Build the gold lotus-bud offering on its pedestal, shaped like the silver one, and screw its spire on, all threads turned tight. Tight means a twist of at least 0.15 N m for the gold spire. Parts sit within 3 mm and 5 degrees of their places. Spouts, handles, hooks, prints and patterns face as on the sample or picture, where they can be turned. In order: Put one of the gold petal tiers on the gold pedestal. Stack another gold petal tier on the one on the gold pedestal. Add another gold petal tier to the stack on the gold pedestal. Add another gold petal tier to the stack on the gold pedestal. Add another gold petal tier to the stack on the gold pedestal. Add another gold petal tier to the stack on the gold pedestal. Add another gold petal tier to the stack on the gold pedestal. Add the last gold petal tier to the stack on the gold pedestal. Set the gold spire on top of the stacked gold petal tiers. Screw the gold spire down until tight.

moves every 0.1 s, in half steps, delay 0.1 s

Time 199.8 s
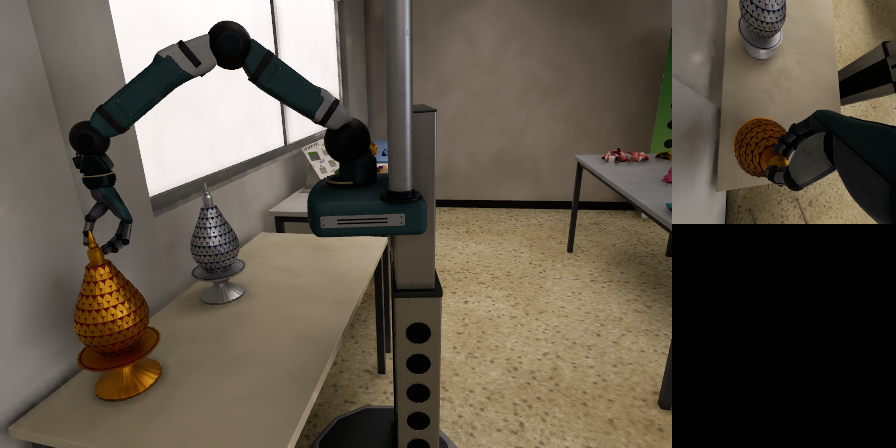C518 R359574475449580468568560542028t518526624i523567626m507571626e444473498

Rt497492500m499505499
Rt498495500
Rt499499500m500501500
hold
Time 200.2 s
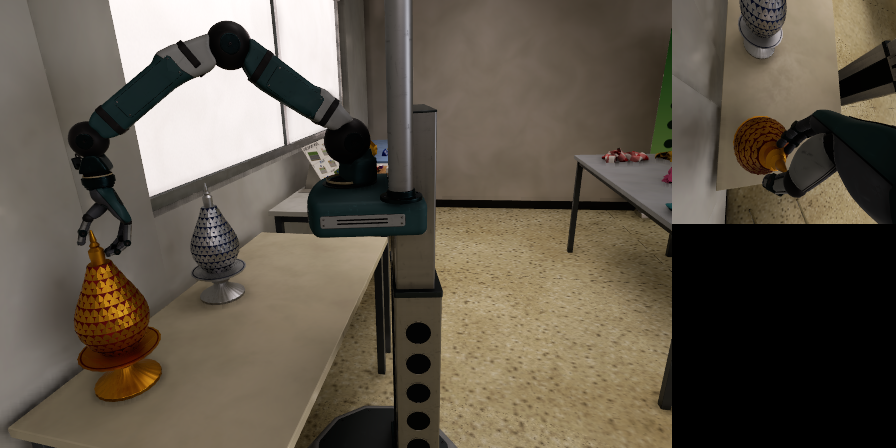C518 R359574474449580468567561542045t515516624i523576625m506577625e444473497

Rt500501500m500499500
hold
hold
R499500502500486500500
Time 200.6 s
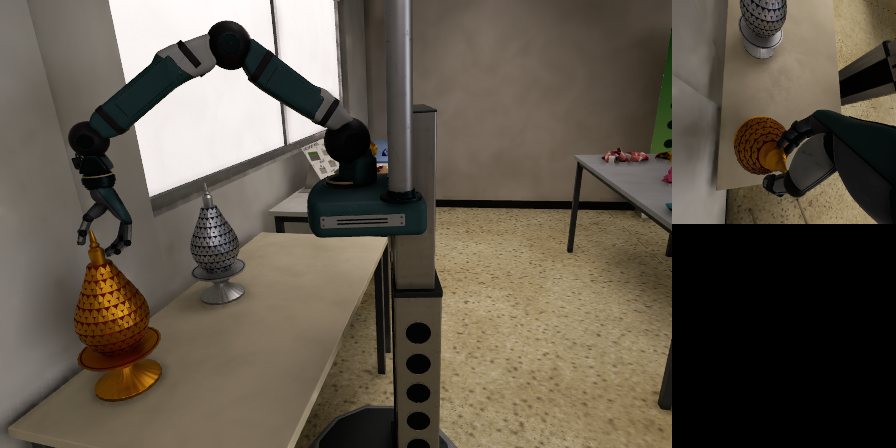C518 R359574474449580468567561542044t515517624i523576625m506576625e444473497

R498500504500468500500
R495500506500448500500
R494500508501432503500
R492500507500420504500
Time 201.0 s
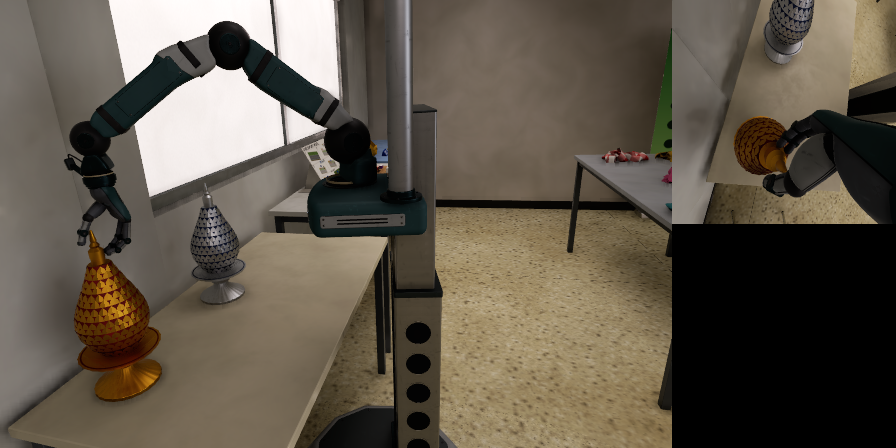C518 R359574475462579452549561563044t515517624i523576625m506576625e443473499

R490500507500412504500
R489502504502406505500
R488502501503404508500
R489500499504404511500
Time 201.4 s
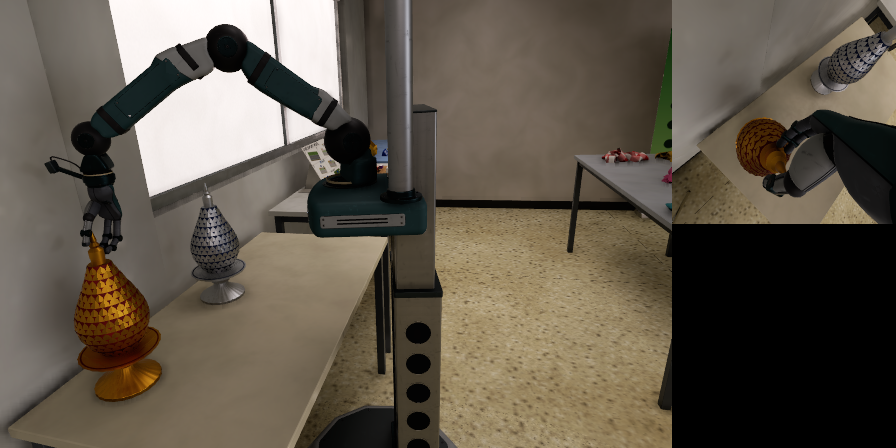C518 R358575475497579439497561579044t515517624i523576625m506576625e441475501

R490500498505404513500
R491500496506402516500
R494502493509402518500
R497500492512402521500
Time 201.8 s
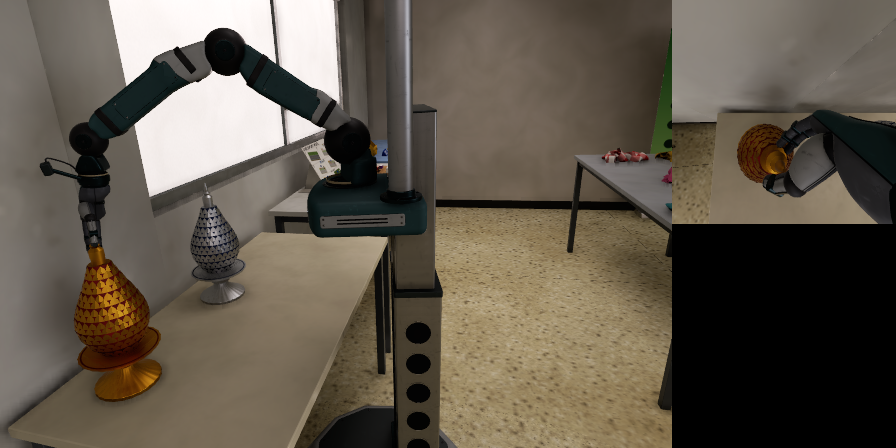C518 R357575475528583452439554558044t515517624i523576625m506576625e440476501

R501500489513402524500
R501502489517404530500
R503502488520404533500
R508502488524406538500
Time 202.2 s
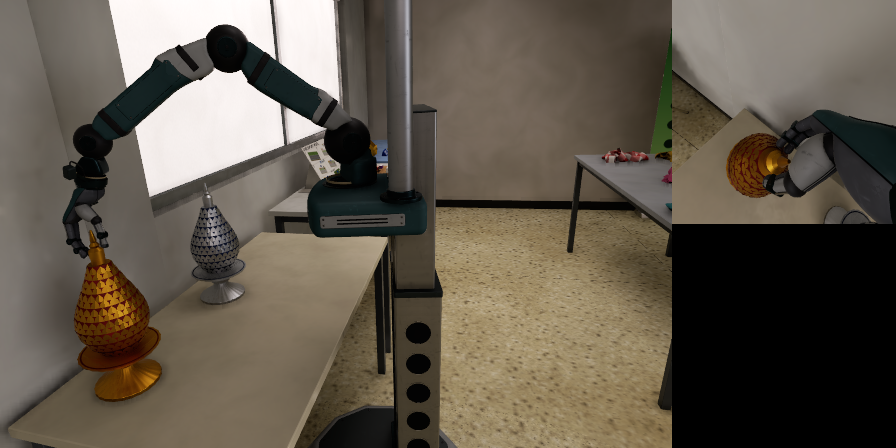C518 R357576474532594486406533506044t515517624i523576625m506576625e443473500

R511504490527410541500t500506500i500494500m500495500
R510506492527418546500t500512500i500488500m500488500
R512508492528426548500t500512500i500488500
R510508493526442543500t500502500i500498500m500499500
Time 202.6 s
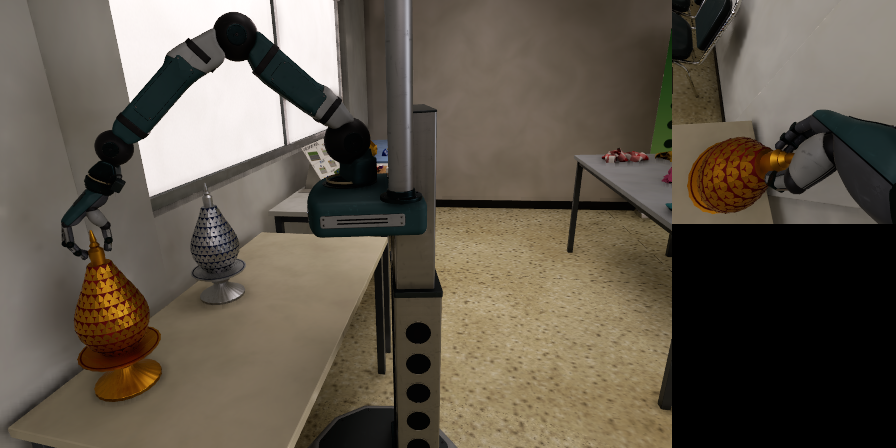C518 R358577473499599517412507453027t515525625i524567626m506567625e449467500

R508506497520460533500t501512497i499495498m500496498
R503506499512478521500t502525492i498488496m500490496
R501504498506488511500t503532487i498484494m500486494
Rt503530488
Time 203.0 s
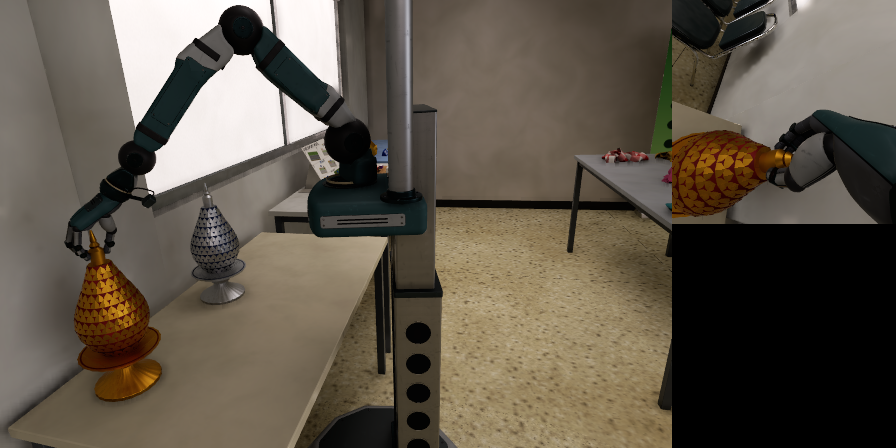C518 R358578473477594525423498436024t516528624i523567625m506566625e451466499

Rt503532487i498482494m499486494
R499502497500500500500
hold
hold
R498500499497504497500
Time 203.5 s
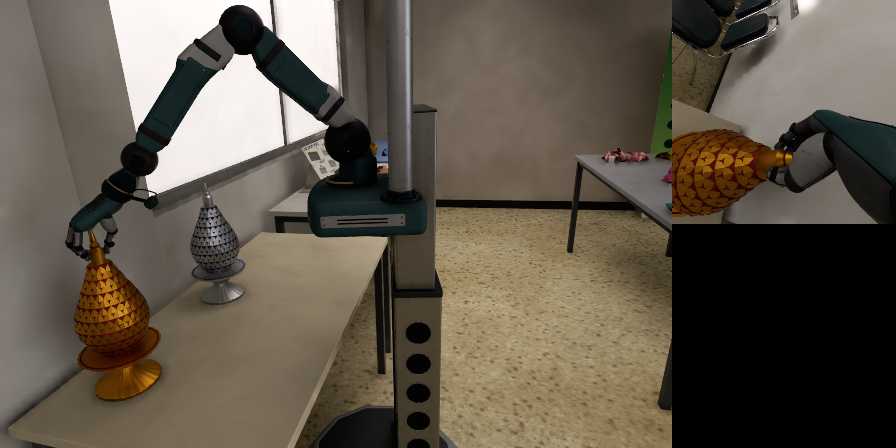C518 R358578473476594525424498435023t515528624i523567625m506566624e451466499

R496500498492510494500
R496500500488516492500
R496500500485522491500
R495500502483524490500
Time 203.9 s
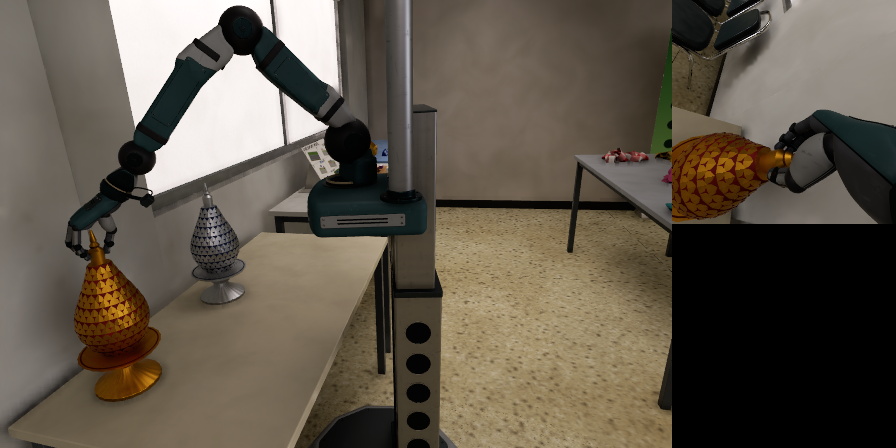C518 R358578473484597520417498444023t513527624i523566625m506566624e450466499

R495500502483526490500
R495500502483526490500
R496500505482528492500
R495500506480528491500
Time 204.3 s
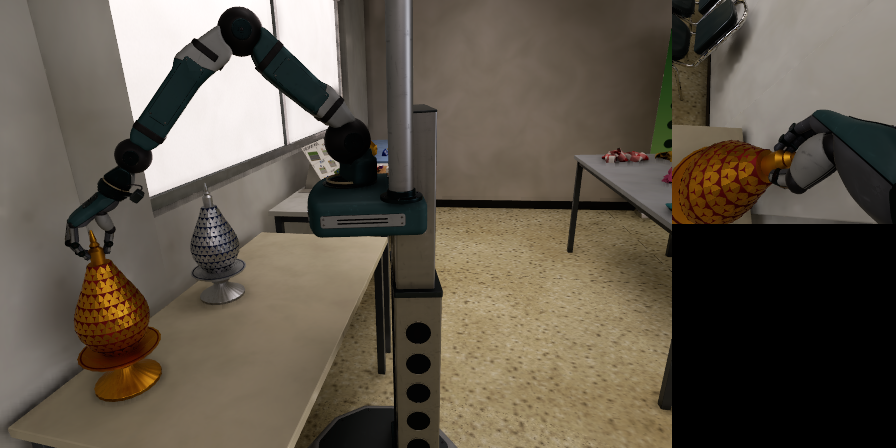C518 R358578473493599510408498460023t511527624i524564625m506566624e450466500

R496500505479528493500t509533487i498486495
R496500505480528495500
R496500505480528495500
R497500505480528495500t512532488
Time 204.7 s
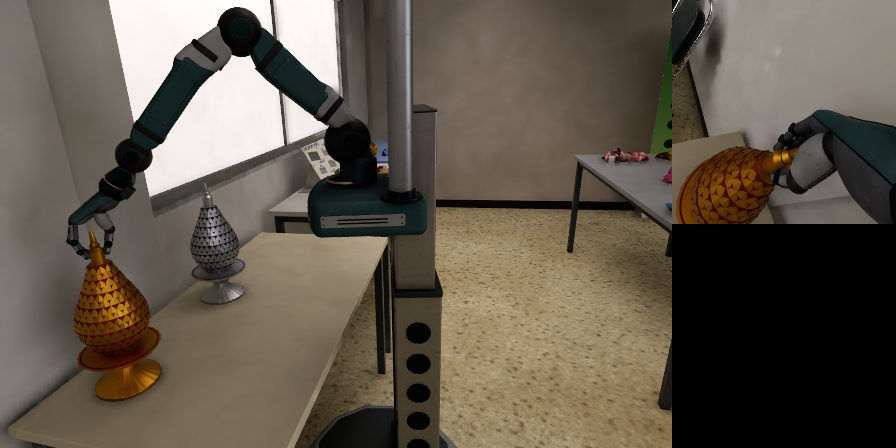C518 R358578473498600497402498479022t509528623i525564625m506566624e449466501

R497500505479528497500
R497500507478528499500
R497500507478528499500t514531488i497486495
R499500506478528499500
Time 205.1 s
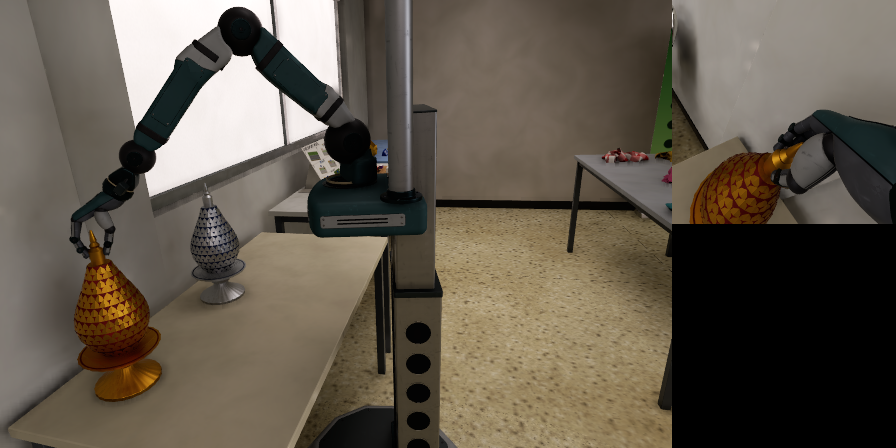C518 R358578473498598483400497498022t509528623i525564625m506566624e450466502

R499502506479526501500t515531488
R499502506484520501500
R498500504488514501500
R498500504491510500500
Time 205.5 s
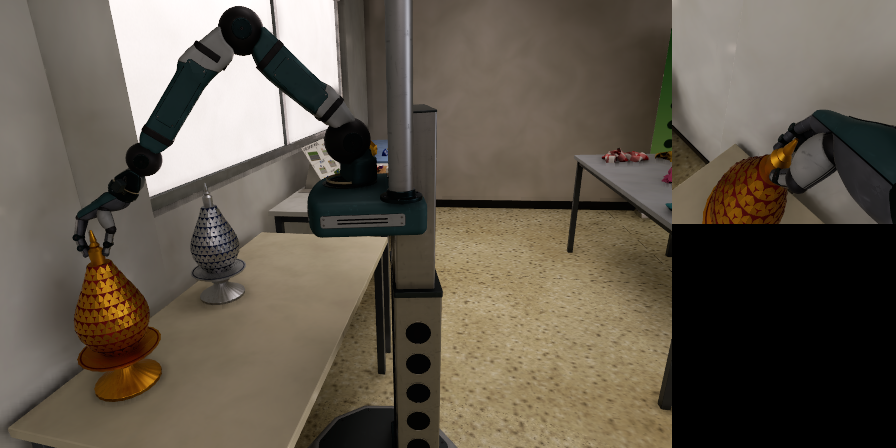C518 R358578474494596472401497512022t511528624i525564625m506566624e450466502

Rt514531487i496485494m500486495
R498500504497504501500
hold
hold
